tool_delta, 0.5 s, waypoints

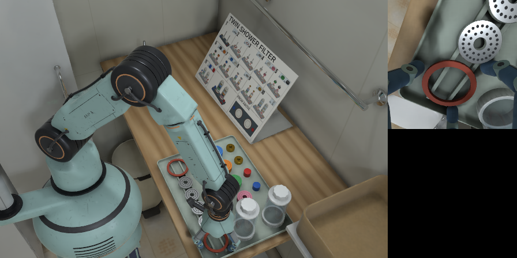R 73 1079 528, 0 100 0, 91 0 43, 83, tips 0 -49 146, 43 25 146, -43 25 146. Base. Camera 1950, 1 75 66, 100 -1 0

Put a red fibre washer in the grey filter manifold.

R500500500500500500490t500503500i494496500m503498501 B500500500
